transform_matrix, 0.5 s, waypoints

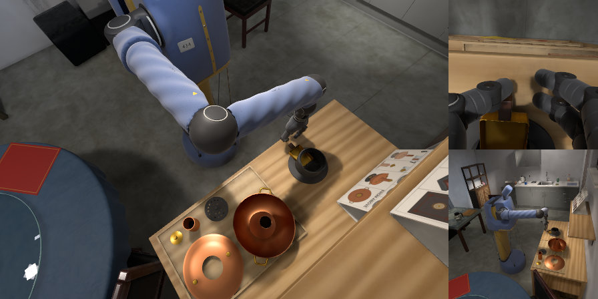R 648 161 46, -1 0 -100, 3 100 0, 24, tips 0 -24 177, 15 23 178, -15 23 178. Base. Camera 869 -349 978, -37 20 -91, 61 79 -8
matrix: -1.000 0.029 -0.012 0.648 0.029 1.000 0.005 0.161 0.012 0.005 -1.000 0.046; gripper: 0.024; thumb: 0.000 -0.024 0.177; index: 0.015 0.023 0.178; middle: -0.015 0.023 0.178
base: 0.000 0.000 0.000

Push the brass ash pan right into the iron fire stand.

matrix: -0.999 0.028 -0.017 0.680 0.028 1.000 0.003 0.159 0.018 0.003 -1.000 0.028; gripper: 0.023; thumb: 0.000 -0.023 0.177; index: 0.015 0.022 0.177; middle: -0.015 0.022 0.177
